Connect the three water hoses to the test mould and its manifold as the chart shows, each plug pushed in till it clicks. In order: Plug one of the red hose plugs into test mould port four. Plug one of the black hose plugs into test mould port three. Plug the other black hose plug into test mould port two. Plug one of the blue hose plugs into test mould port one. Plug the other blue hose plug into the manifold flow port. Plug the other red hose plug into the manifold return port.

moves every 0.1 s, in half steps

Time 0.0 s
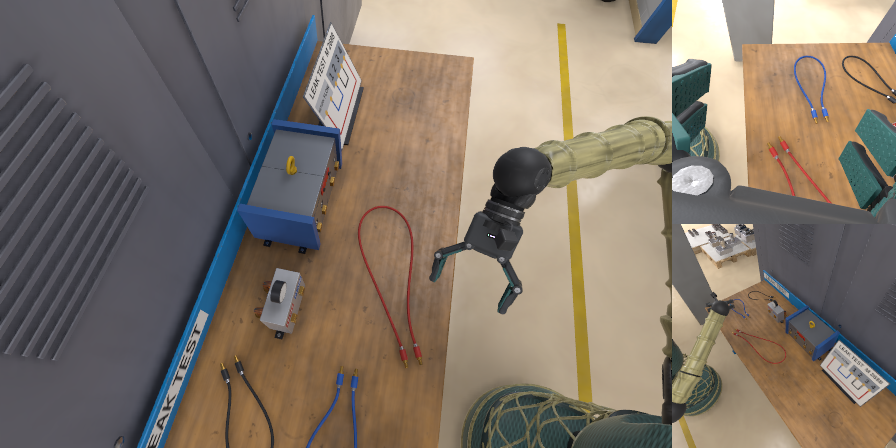C563 R551662295465560428415512552112e681663373

hold
R500496497
R500490497e500490500
R501480498e500480500
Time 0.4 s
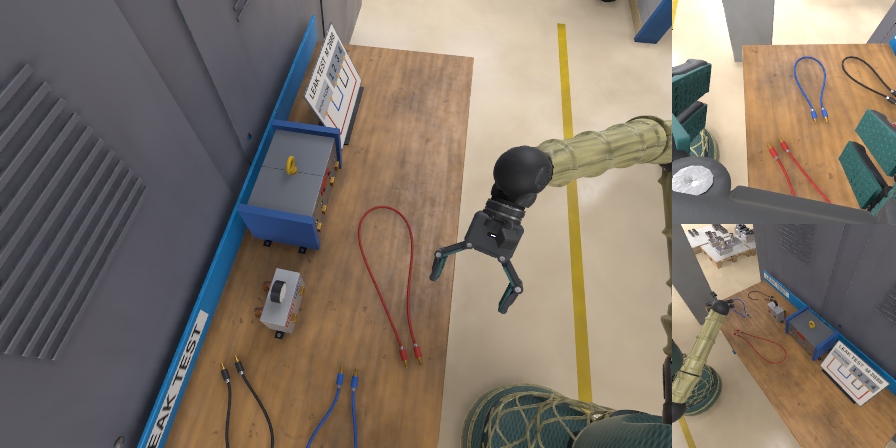C563 R551661295465560428415512552112e681662372

R501470498e500468500
R501460498e500462500
R498452499e498456499
R498448499e498454499
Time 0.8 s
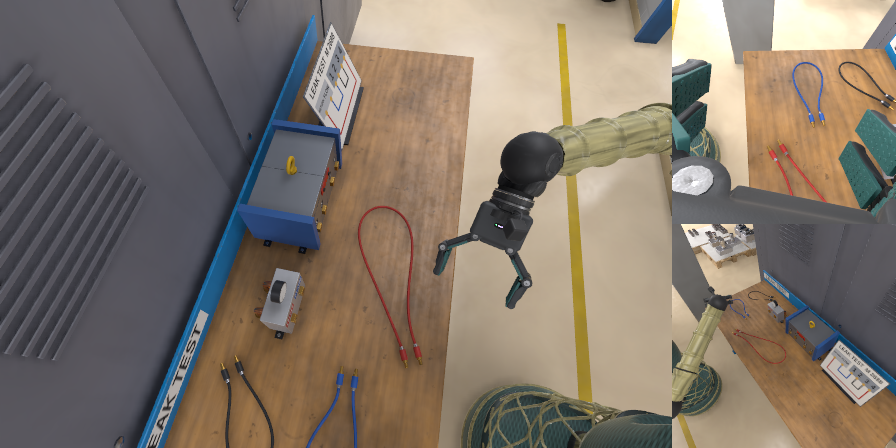C563 R551653295465560428415512552112e681654372

R500450497e498454499
R500454497e501456498
R501460498e501458498
R500460500e500460500
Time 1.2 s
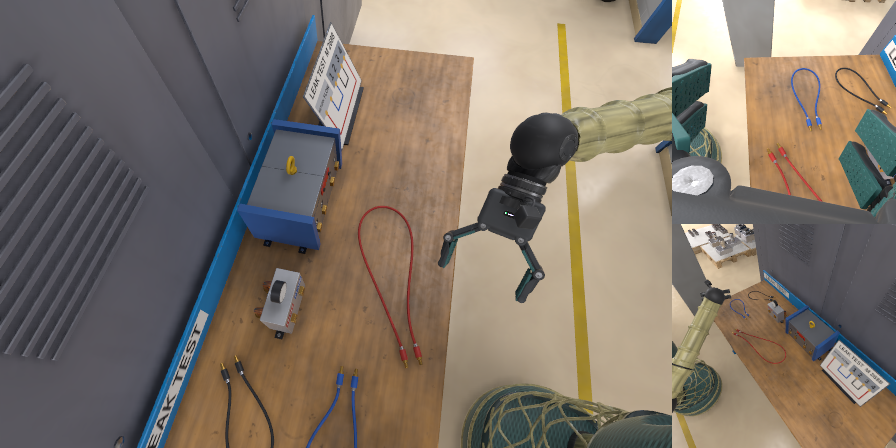C563 R552642295465560428415512551112e681645372

R498462499e499462502
R500460497e500460500
R500460497e500460500
R501458498e500458500
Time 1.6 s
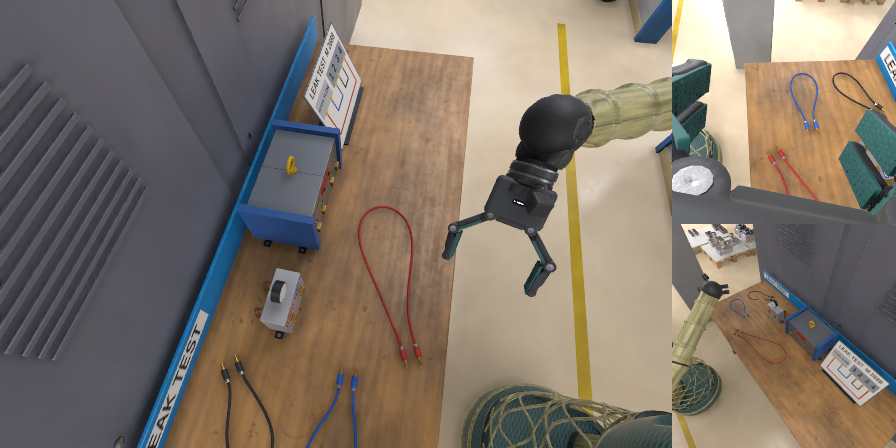C563 R551633295465560428415512551112e680636372

R500456500e500458500
R498458499e500458500
R500460497e500458500
R500460497e500458500
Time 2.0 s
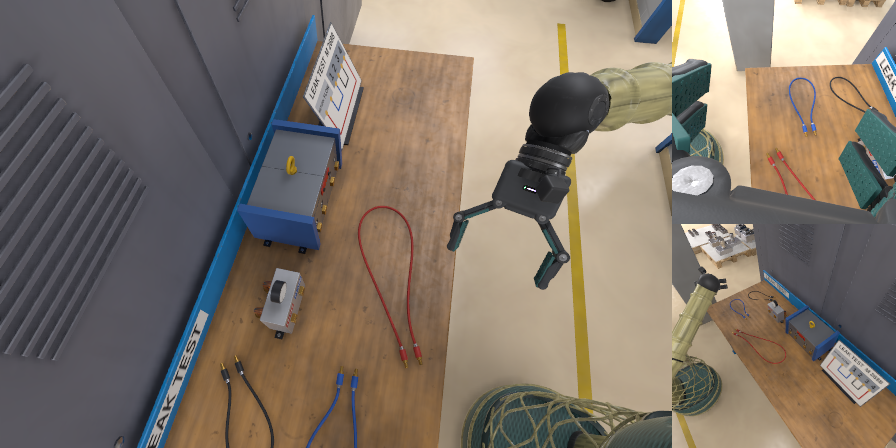C563 R551624295465560428415512551112e681627372

R501458498e500458500
R501458498e500458500
R498456499e500458500
R498458499e500458500
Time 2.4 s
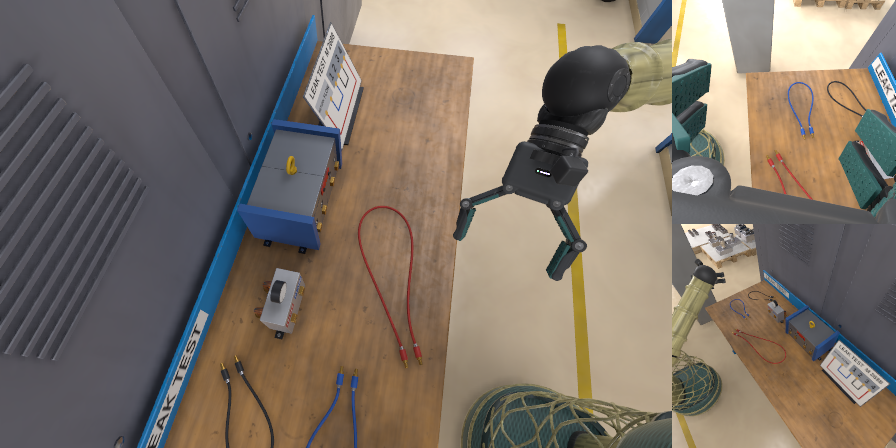C563 R551615295465560428415512552112e681617372

R500458497e500460500
R500460497e500460500
R501464498e500462500
R501472498e500466503
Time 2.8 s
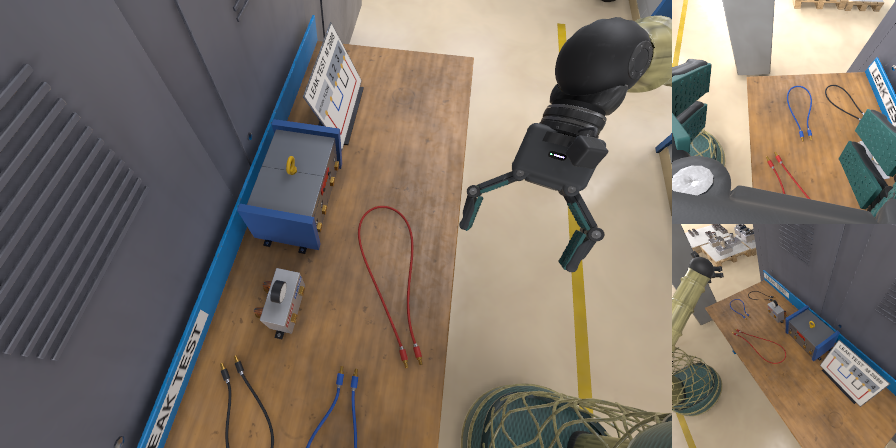C563 R551607295465560428415512551112e681609372

R498480499e500476503
R498490499
hold
hold
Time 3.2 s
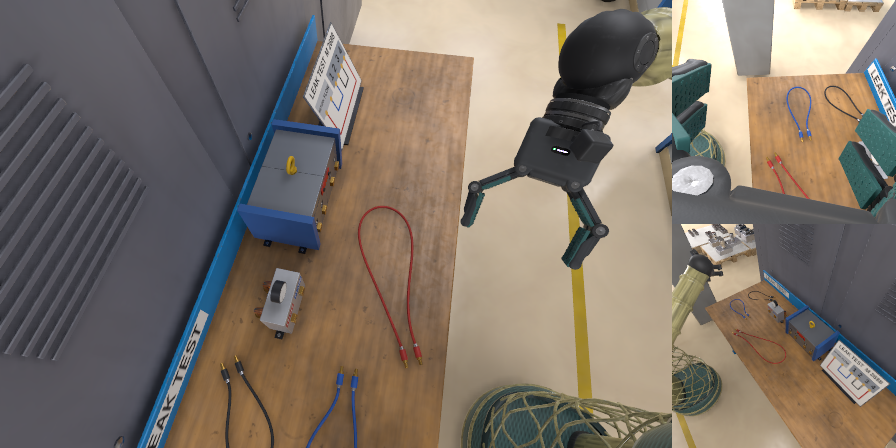C563 R551605295465560428415512552112e681606373

hold
hold
B503500500
B514500500
B528500500
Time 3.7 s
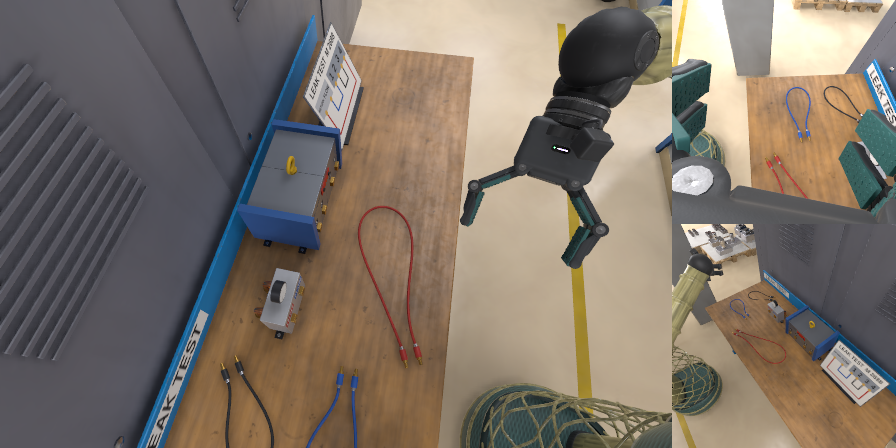C563 R550604295464560428415511552112e678606373

B539500501
B544500501
B538500500
B525500500
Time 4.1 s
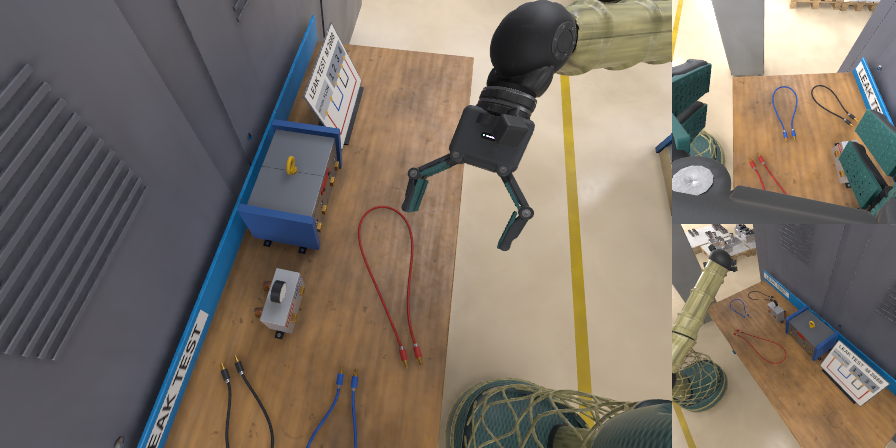C563 R531606302465560428415512551112e662606379

hold
hold
hold
hold
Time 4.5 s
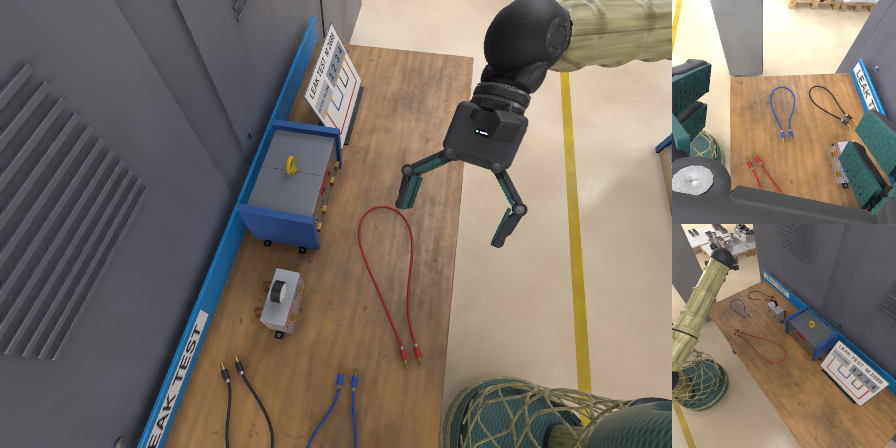C563 R531605302465560428415512551112e660606380

hold
hold
hold
hold
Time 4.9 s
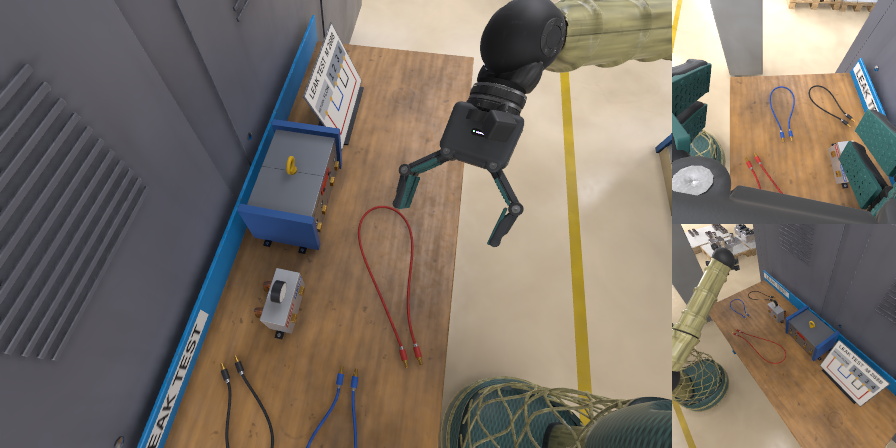C563 R531605302465560428415512551112e659606380

hold
hold
R501518496
R502540491
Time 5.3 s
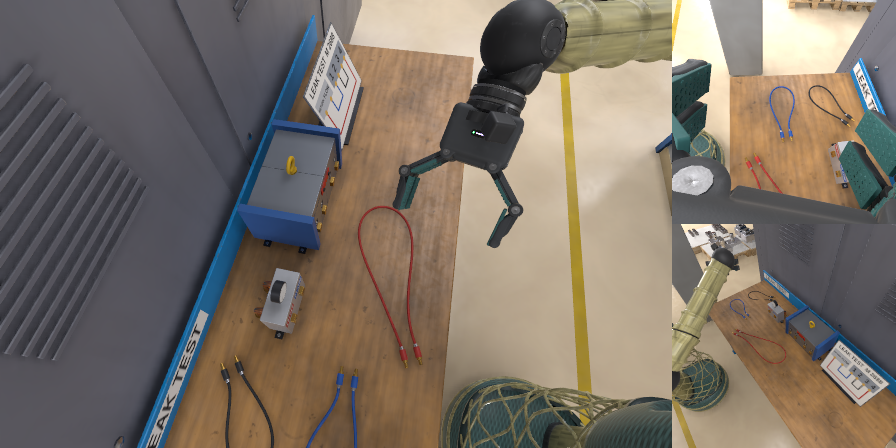C563 R530606302465560428415512551112e660606380

R503566487500496500500
R501586486503490500497e493532515
R503608484504484501500
R503620480504480501485
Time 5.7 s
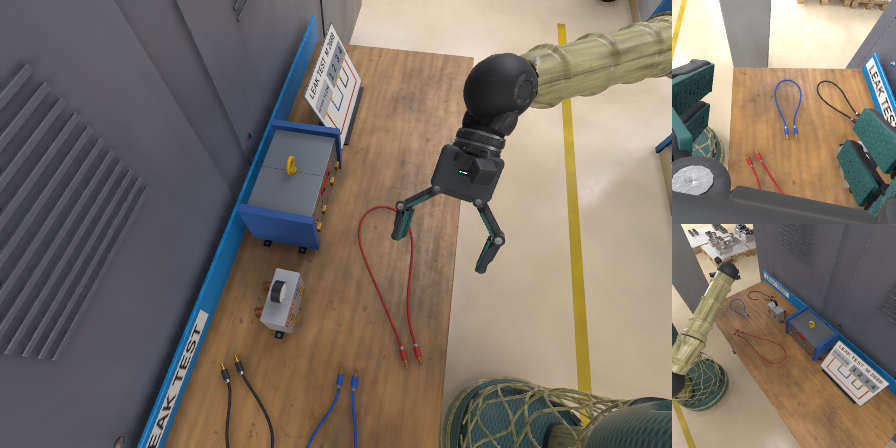C563 R531625299469561427412511546109e659612383

R506626477504476501500e474536513
R505624478506474502485e466536511
R503628480506472502500e460534509
R505628478506470502486e454530506
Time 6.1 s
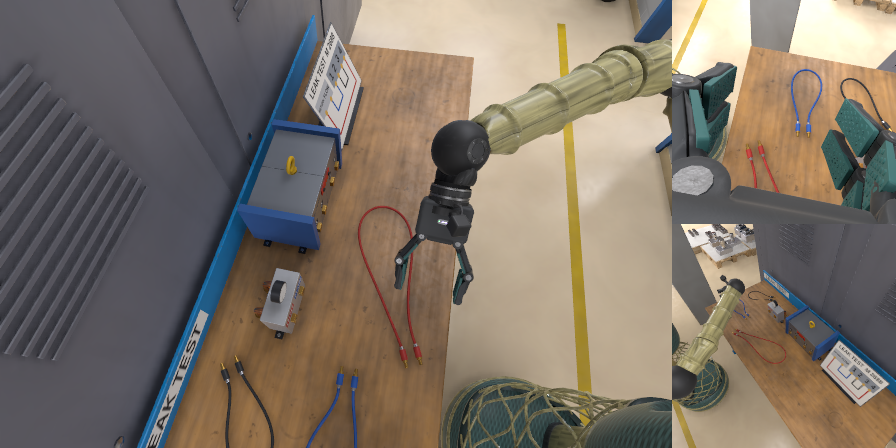C563 R532649295481563425405508531084e652620385

R505628478507470503500e451528504
R505626478507472503485e448528501
R506626477507472503500e444528499
R506626479507472503495e443530498
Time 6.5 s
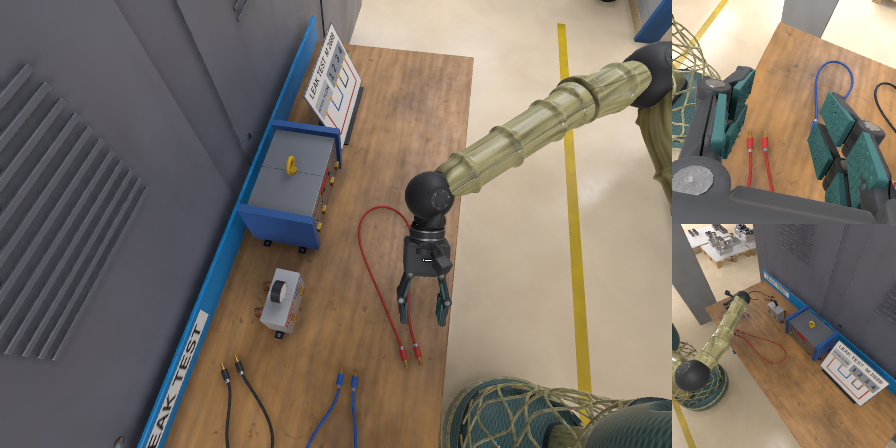C563 R533681290498567426400504507059e641626386

R505628481506472505500e440532495
R503628484505474504500e440536495
R503626487505478504500e441538494
R503622490505482504500e447540493
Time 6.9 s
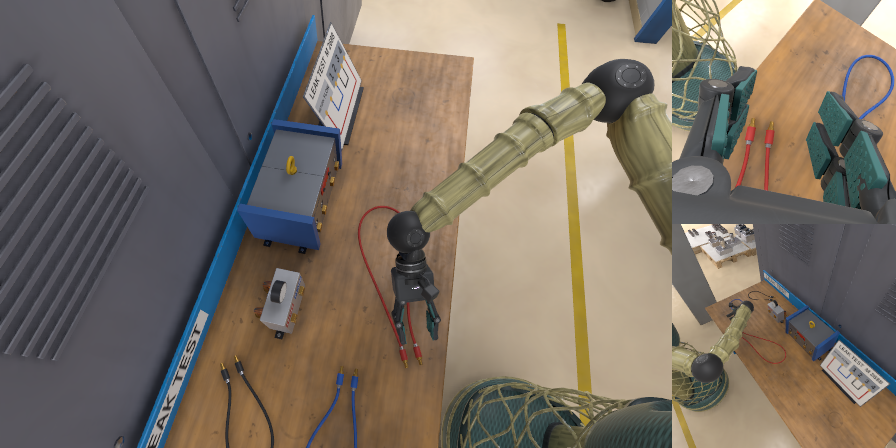C563 R533705287509569428401502489056e627634385

R502610491503486503500e454538494
R502594494502492501500e465536495
R501568498e483524499
R501546498e490518500
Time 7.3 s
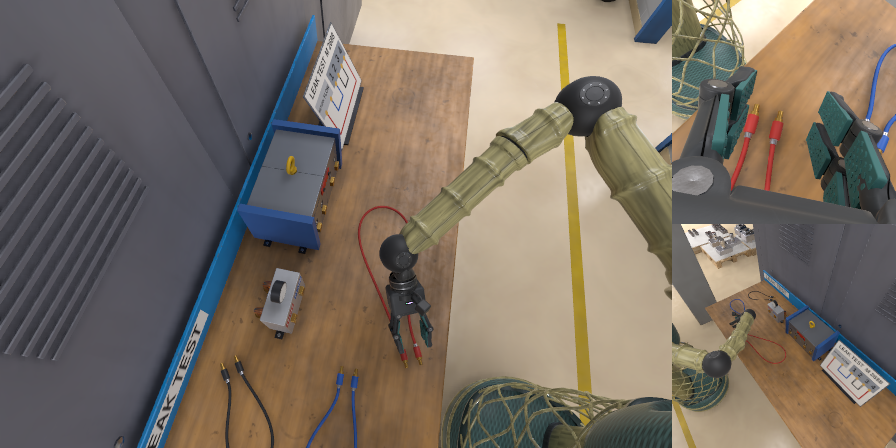C563 R534730285515570430402501480056e620642384

R501522498
hold
hold
hold
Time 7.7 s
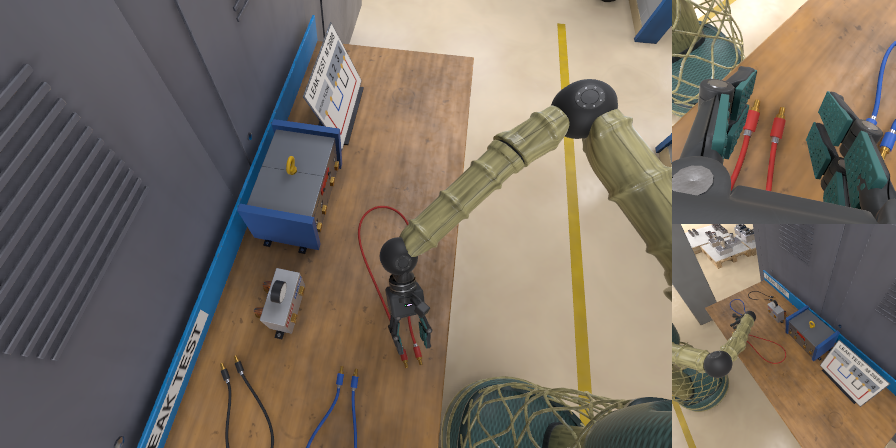C563 R534733285514570430402500480056e619644384

hold
hold
R497514497
R493530497
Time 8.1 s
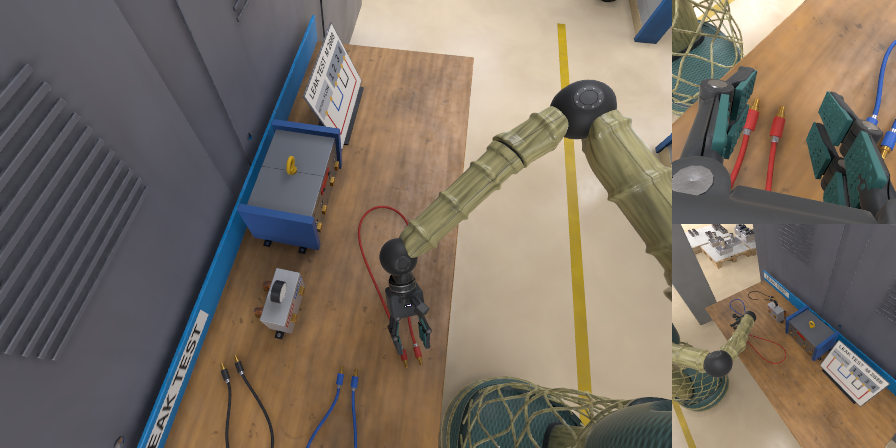C563 R534735285514570430402500480056e618644383

R488546496502502501500
R488552496e478526495
R493546497
R495534496500502500500
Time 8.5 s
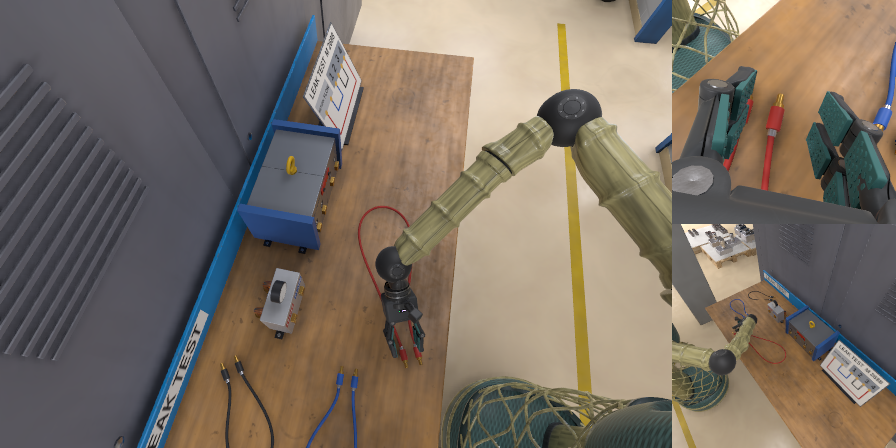C563 R531745285513571431402500481056e614648382

R497518497
R500506497
hold
hold
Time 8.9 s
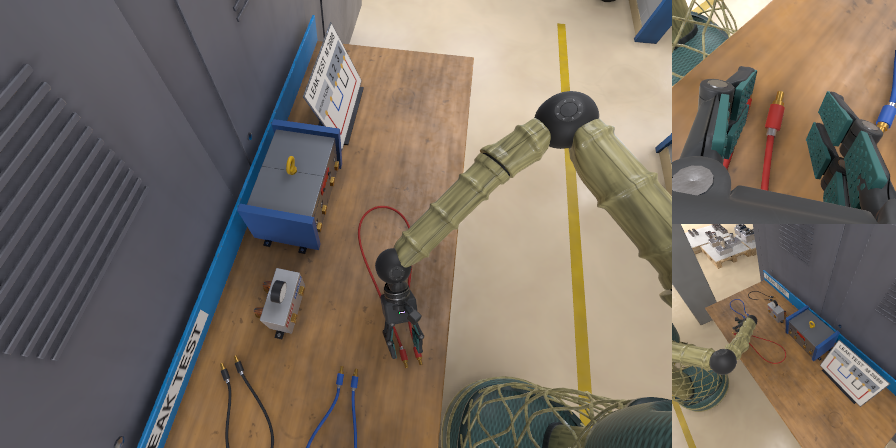C563 R531746284513571431402500482056e613649382

R501506496500500500484
R502514491500500500471
R503526484
R504532483
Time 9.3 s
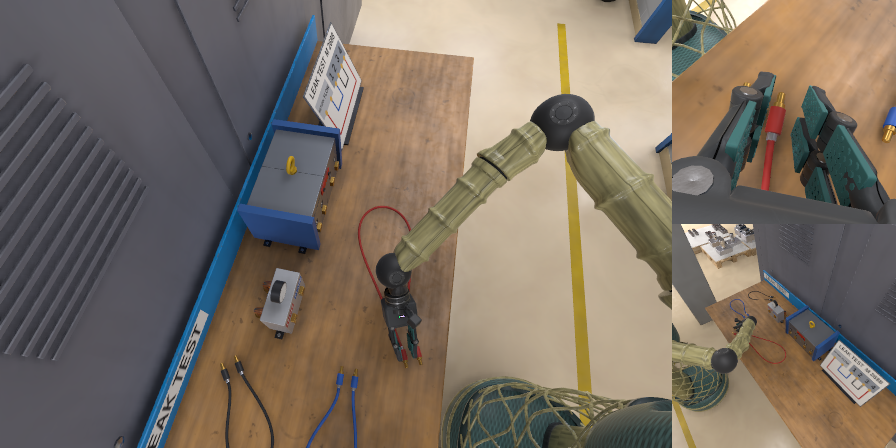C563 R532750282513571431402500482027e611651381

R501536486
R502536491e491524498
R502530494
R500520497
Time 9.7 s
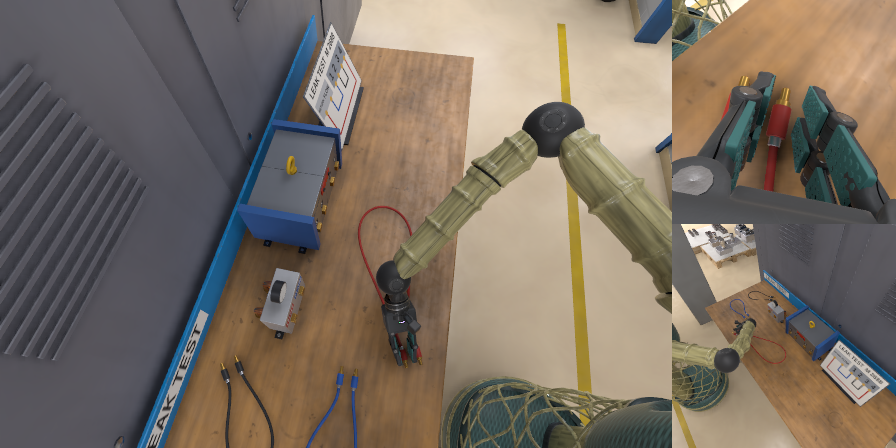C563 R532757281513571431402500482027e608655381

R498508499
hold
hold
R500500500499500502473
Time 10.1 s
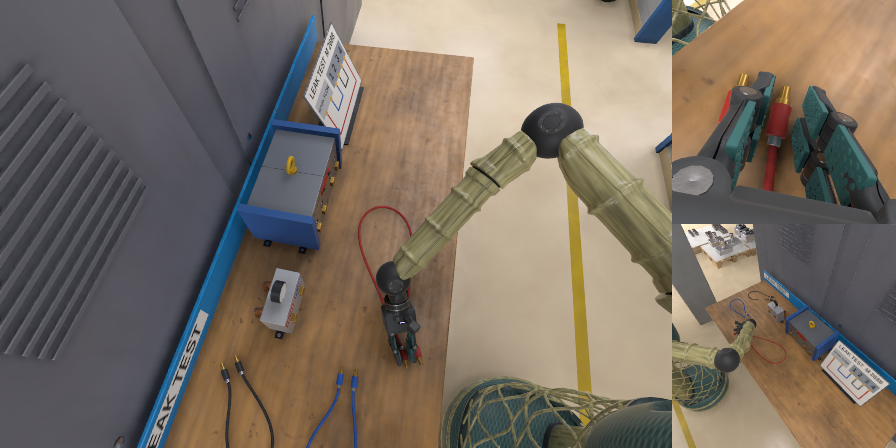C563 R532758281513571430402500482027e608655380

hold
hold
hold
hold
hold
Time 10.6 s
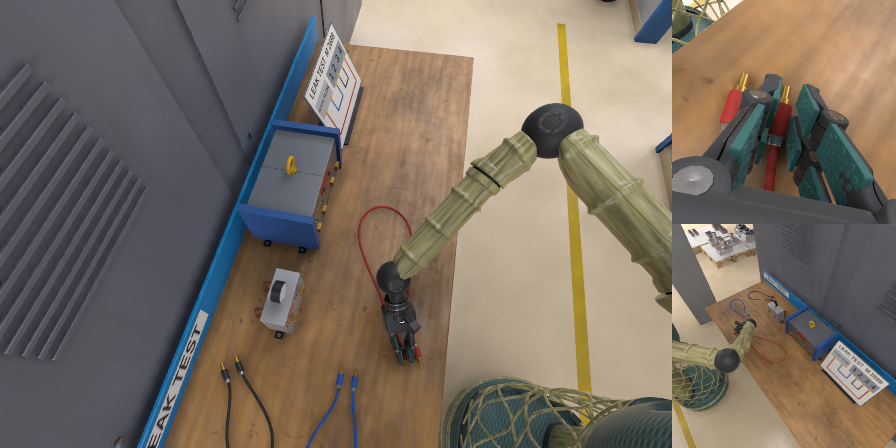C563 R532758281513570430402499482016e608656381

R500480500
R499458502500502500500
R498432509502508501500e534466512
R500418523500514500500
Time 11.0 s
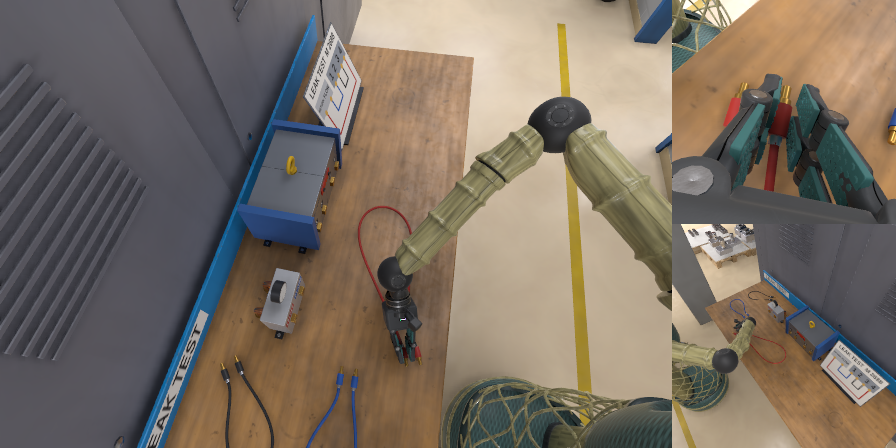C563 R531750281510571430401499484016e612651382

R496416559500524500500
R494428590498534499500
R491454613498542499500e616492534
R489480625500548500500e614510530
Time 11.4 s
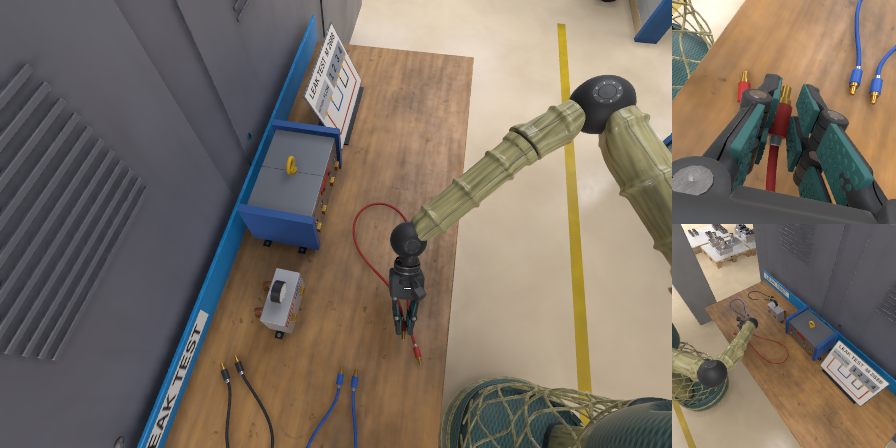C563 R530736296496570429400499505016e633645388

R489496629500550500500
R490502628500554500500
R488504626500556500500e595514512
R489502629502558501500
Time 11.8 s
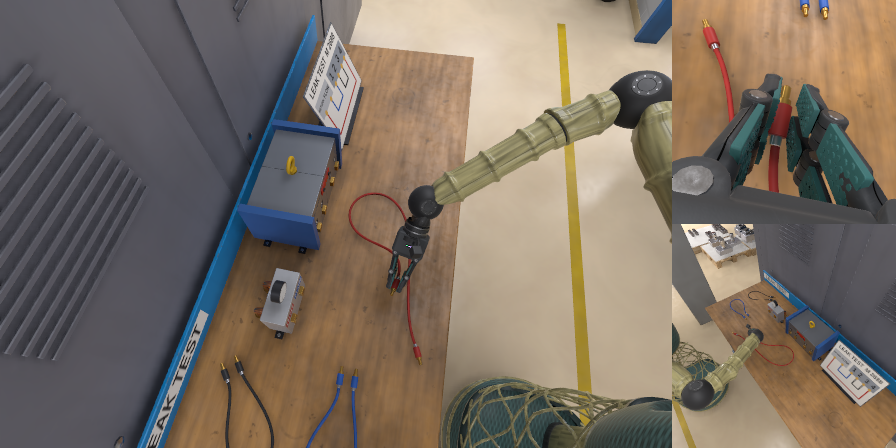C563 R528735328466570437412500547016e654648392

R489504632502560501500
R489504632500562500500
R489502629500560500500e552502499
R489502632503560500500e545496498
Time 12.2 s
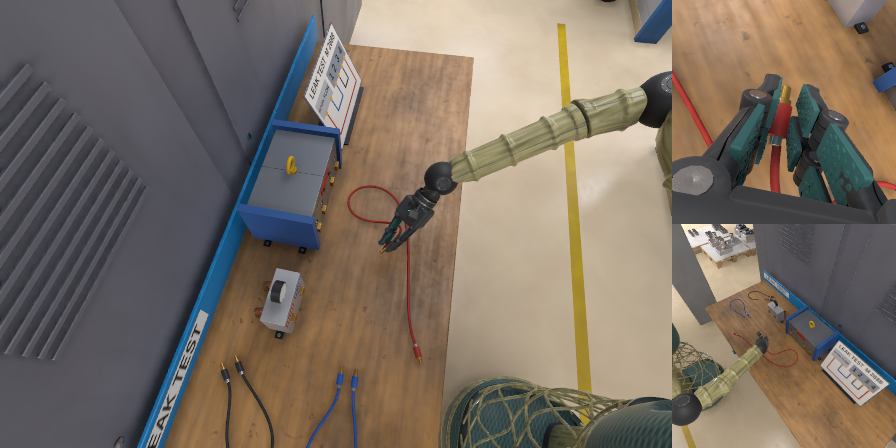C563 R526736357442569457441500580016e669649393

R490502631503560500500
R490502631502558501500
R489502632502556501500e489454494
R488502626501552498500e466434491
